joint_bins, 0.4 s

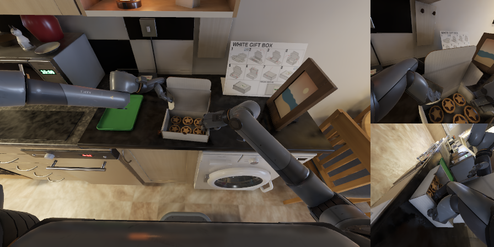R joints 12 39 -27 120 56 -66 -47, 512 -106 47, 33 1 -94, 10 99 5, 3, tips 16 39 122, 25 58 124, 6 59 123, -14 43 56. L joints 90 68 -115 104 36 9 107, 609 70 166, -14 -66 -74, -95 29 -8, 33, tips 18 -22 123, 26 -71 125, 6 -70 124, -13 -41 63. Torso joints 756. Base. Head 1 52. Camera 121 2 590, 61 1 -79, 1 -100 0

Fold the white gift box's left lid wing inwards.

128 128 128 128 128 128 128 0 128 128 128 128 128 128 128 128 128 128 128 128 160 119 90 121 110 145 133 127 128 131 128 128 126 128 128 126 128 128 128 129 128 128 128 128 128 128
